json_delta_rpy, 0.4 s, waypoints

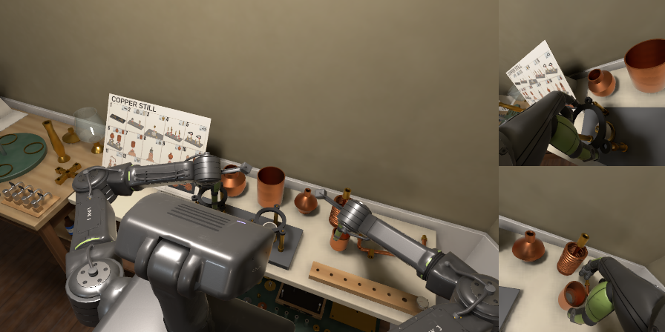R 556 -175 89, 5 15 -99, 95 -30 1, 64, tips 14 7 124, 23 87 125, 7 86 125, -10 40 66, -21 39 59. L 484 224 140, -2 1 -100, -82 -57 1, 60, tips 15 3 125, 15 -98 126, 6 -45 63, -10 -42 56, -22 -42 51. Base. Camera -141 -159 909, 69 29 -67, 39 -92 1

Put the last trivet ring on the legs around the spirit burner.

{"right": {"position": {"x": -0.1, "y": 0.0, "z": 0.1}, "thumb": {"thumb_x": 0.1, "thumb_y": 0.1, "thumb_z": 0.0}, "index": {"index_x": 0.0, "index_y": 0.2, "index_z": 0.0}, "middle": {"middle_x": 0.0, "middle_y": 0.2, "middle_z": 0.0}, "ring": {"ring_x": 0.0, "ring_y": -0.1, "ring_z": -0.1}, "little": {"little_x": 0.7, "little_y": 0.0, "little_z": -0.8}}, "left": {"position": {"x": -0.8, "y": 1.2, "z": -0.8}, "grip": 0.47, "thumb": {"thumb_x": 0.7, "thumb_y": -22.6, "thumb_z": 1.1}, "index": {"index_x": 0.6, "index_y": 22.4, "index_z": 1.8}, "middle": {"middle_x": 0.0, "middle_y": 0.0, "middle_z": -0.1}, "ring": {"ring_x": -0.2, "ring_y": -0.2, "ring_z": -0.1}, "little": {"little_x": 0.4, "little_y": 0.0, "little_z": -0.2}}}
